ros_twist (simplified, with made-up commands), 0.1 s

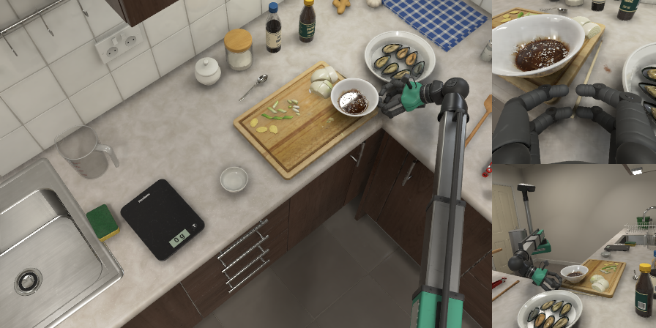R 99 -999 19, 78 -22 -59, -27 -96 -1, 8, tips 18 -14 129, 18 10 128, -18 10 129, -18 -10 128. Camera 350 -1 1354, 10 -47 -87, -99 -12 -6

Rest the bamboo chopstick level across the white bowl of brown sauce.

twist: {linear: {x: -0.018, y: -0.037, z: -0.003}, angular: {x: 0.07, y: -0.04, z: -0.43}}
gripper: {position: 0.014}
thumb: {thumb_x: 0.000, thumb_y: 0.000, thumb_z: 0.000}
index: {index_x: 0.000, index_y: 0.000, index_z: 0.000}
middle: {middle_x: 0.000, middle_y: 0.000, middle_z: 0.000}
ring: {ring_x: 0.000, ring_y: 0.000, ring_z: 0.000}
